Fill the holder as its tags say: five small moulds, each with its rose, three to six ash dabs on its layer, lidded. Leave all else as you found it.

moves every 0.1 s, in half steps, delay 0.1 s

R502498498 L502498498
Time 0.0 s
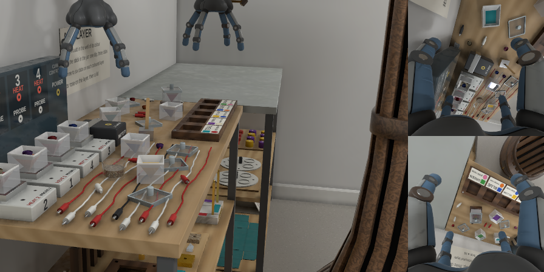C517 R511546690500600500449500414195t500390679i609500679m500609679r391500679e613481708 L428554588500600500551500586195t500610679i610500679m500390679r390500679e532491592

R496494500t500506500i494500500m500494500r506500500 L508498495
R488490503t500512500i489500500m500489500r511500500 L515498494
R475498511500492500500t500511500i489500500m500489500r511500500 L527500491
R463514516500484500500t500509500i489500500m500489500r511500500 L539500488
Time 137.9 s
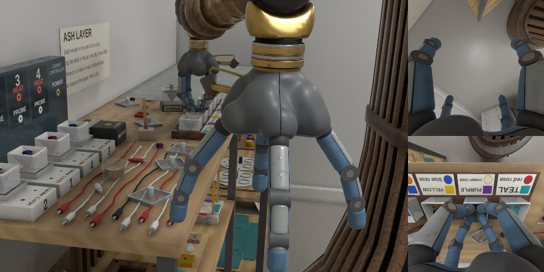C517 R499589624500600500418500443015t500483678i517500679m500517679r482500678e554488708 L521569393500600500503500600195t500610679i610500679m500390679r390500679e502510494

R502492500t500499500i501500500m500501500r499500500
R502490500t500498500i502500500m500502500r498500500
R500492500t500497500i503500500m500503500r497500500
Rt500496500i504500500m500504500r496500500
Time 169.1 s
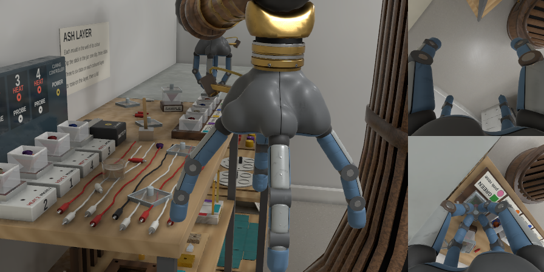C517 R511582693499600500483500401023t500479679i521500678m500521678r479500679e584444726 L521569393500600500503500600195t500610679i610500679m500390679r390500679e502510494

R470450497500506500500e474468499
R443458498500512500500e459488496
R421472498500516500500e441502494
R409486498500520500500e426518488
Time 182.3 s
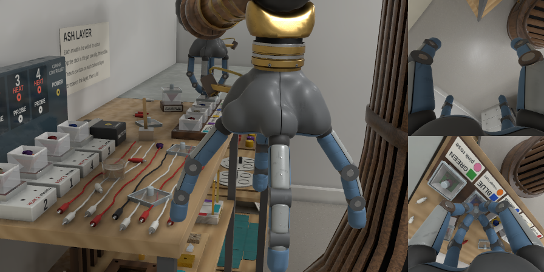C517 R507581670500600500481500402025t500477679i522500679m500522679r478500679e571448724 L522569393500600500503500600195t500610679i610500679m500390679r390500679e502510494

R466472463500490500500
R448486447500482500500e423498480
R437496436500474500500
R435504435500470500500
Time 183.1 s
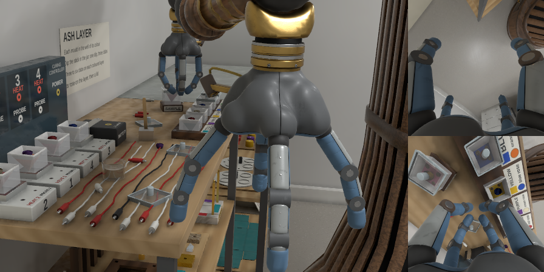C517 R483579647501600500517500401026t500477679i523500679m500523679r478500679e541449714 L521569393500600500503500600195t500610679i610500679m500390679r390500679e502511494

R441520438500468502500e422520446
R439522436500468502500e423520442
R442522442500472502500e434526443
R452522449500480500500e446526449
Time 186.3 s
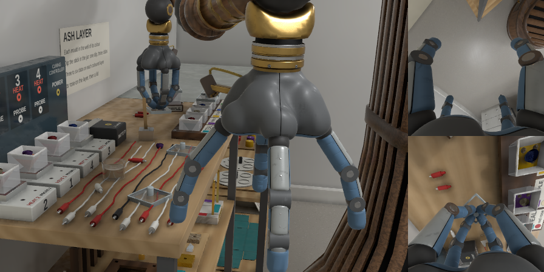C517 R470585631499600500537500407009t500486678i514500678m500514678r486500678e521456699 L521569393500600500503500600195t500610679i610500679m500390679r390500679e502510493

R568470533500536498500
R566472533500536498500
R566476535500536500500
R570480535500536500500
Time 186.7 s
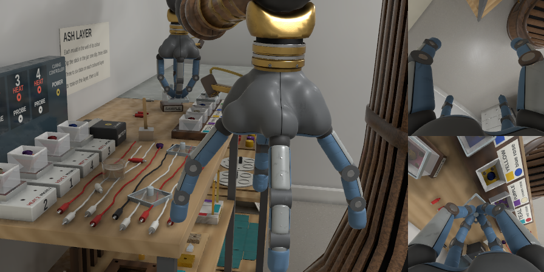C517 R485578638499600500509500400009t500486678i514500678m500514678r486500678e534452709 L522569393500600500503500600195t500610679i610500679m500390679r390500679e502510493

R572484535500532498500e564492533
R568486533500526498500e559490528
R551494525500518498500e546498519
R534502517500510500500e529500511
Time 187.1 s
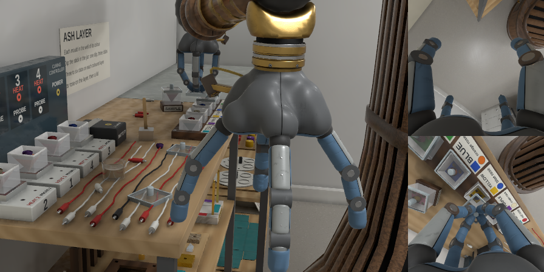C517 R500575646499600500486500401009t500486678i514500678m500514678r486500678e551451718 L522569393500600500503500600195t500610679i610500679m500390679r390500679e502511493

R517504506500504500500e508504501
hold
hold
hold
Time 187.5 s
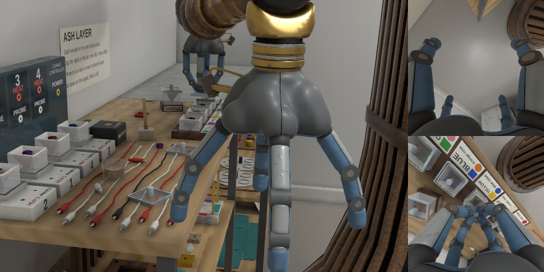C517 R503576647499600500483500401009t500486678i514500678m500514678r486500678e555451719 L522569393500600500503500600195t500610679i610500679m500390679r390500679e502510494

R513512507493500509500
R519526512488502517500
R517524510490502517500
R510518503493500511500
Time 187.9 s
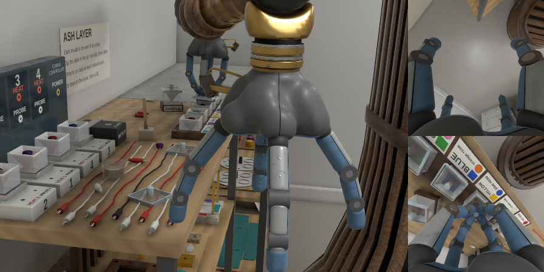C517 R505580649492600495483493402009t500486678i514500678m500514678r486500678e564454722 L521569393500600500503500600195t500610679i610500679m500390679r390500679e502510494

R504514498
R498510496
R493506495
R493502493
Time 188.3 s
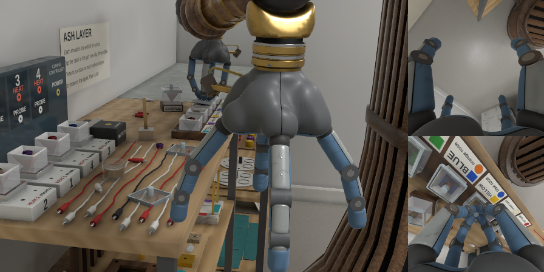C517 R505583649489599492483491402009t500486678i514500678m500514678r486500678e569457722 L521569393500600500503500600195t500610679i610500679m500390679r390500679e502510494

R495502492504500496500r510500494
R497504494509500489500
R495506494510500485500
R496506496510500485500t500505497i491500495m500492496r508500496
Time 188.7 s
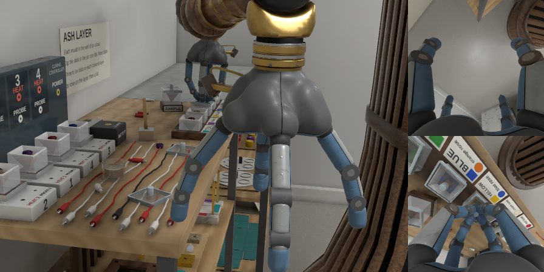C517 R504584648494600496483495402009t500486678i514500678m500514678r486500678e563458721 L522569393500600500503500600195t500610679i610500679m500390679r390500679e502510494

Rt500502499i497500499m500497499r503500499
R502496498t500499500i501500500m500501500r499500500
R504496500t500499500i502500500m500501500r499500500
Rt500498499i502500499m500502499r498500499
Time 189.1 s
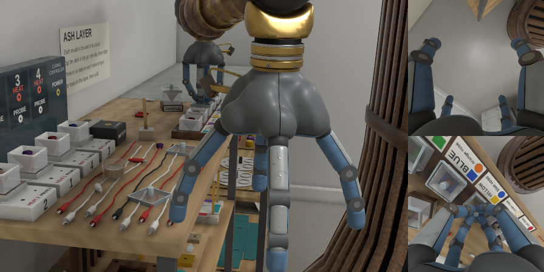C517 R503584648500600500483500401012t500485678i515500679m500516679r484500679e555457719 L521569393500600500503500600195t500610679i610500679m500390679r390500679e502510494

Rt500498500i502500500m500502500r498500500
Rt500497500i503500500m500503500r497500500
Ri503500500m500503500
Rt500498500i503500500r498500500
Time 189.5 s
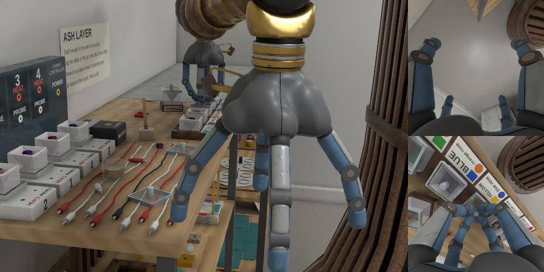C517 R503585648500600500483500401017t500482678i518500678m500518678r482500678e555458718 L522569393500600500503500600195t500610679i610500679m500390679r390500679e502510494

R502488498t500496500i504500500m500504500r496500500
R502472498t500496501
R500464484m500503501
R498466460
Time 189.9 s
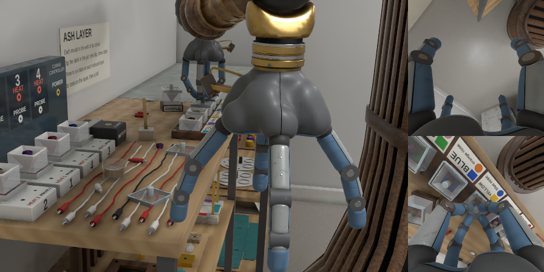C517 R503581647499600500483500401024t500478679i522500678m500522678r478500678e555456719 L522569393500600500503500600195t500610679i610500679m500390679r390500679e502510494

R491474435502502500500
R489486411502504498500
R487498397500506500500e423544454
R487504395500506500500
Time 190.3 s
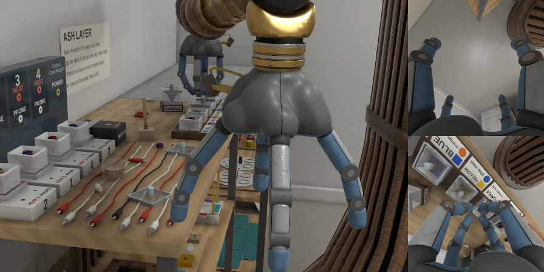C517 R501576631500600501481501402026t500477679i522500678m500523679r478500678e546458715 L522569393500600500503500600195t500610679i610500679m500390679r390500679e502510494

R487506395500506500500
R489510395500506500500
R487512395498506502500
R487514395498506502500e436552426
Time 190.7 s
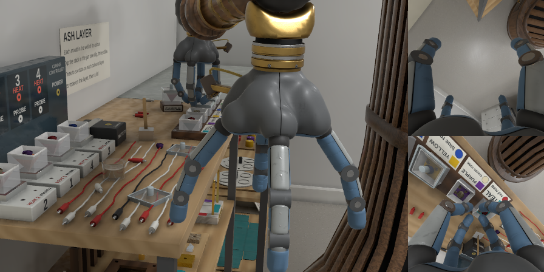C517 R497579608500600501476501403026t500477679i522500678m500523679r478500678e530470702 L521569393500600500503500600195t500610679i610500679m500390679r390500679e502510494

R487514397500506500500e435548420
R487516397500506500500e441548416
R487518397498506502500e449546415
R487520399498506502500e455544412
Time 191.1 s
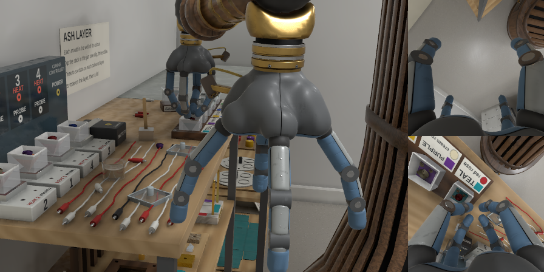C517 R493583582500600501470501404026t500477679i522500678m500523679r478500678e513484679 L521569393500600500503500600195t500610679i610500679m500390679r390500679e502510494

R488520405e463540415
R491520416498504500500e470532423
R493520438e480526440
R496516460498502502500
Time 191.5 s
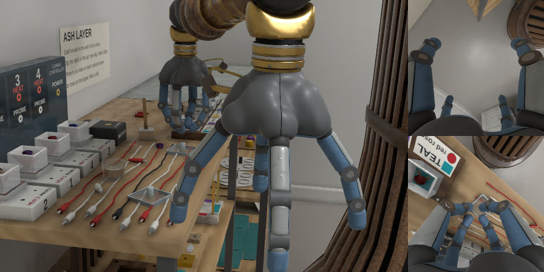C517 R491587564501600501468501405026t500477679i522500678m500523679r478500678e506490665 L521569392500600500503500600195t500610679i610500679m500390679r390500679e502510494

R498510478
hold
hold
hold
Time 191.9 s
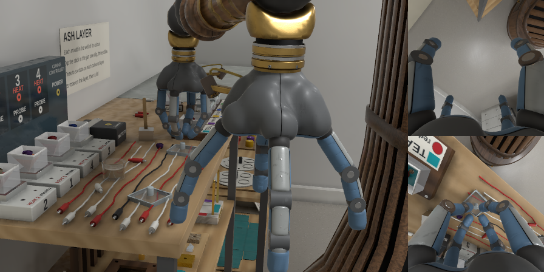C517 R490589560500600500467500406026t500477679i522500678m500523679r478500678e505493659 L522569392500600500503500600195t500610679i610500679m500390679r390500679e502510494

hold
hold
hold
R502500504
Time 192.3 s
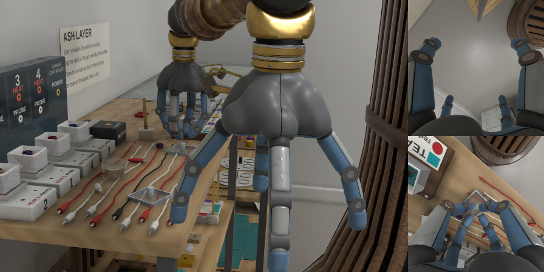C517 R490589560500600500467500406026t500477679i522500678m500523679r478500678e505493660 L522569392500600500503500600195t500610679i610500679m500390679r390500679e502510494

hold
hold
hold
R502514502
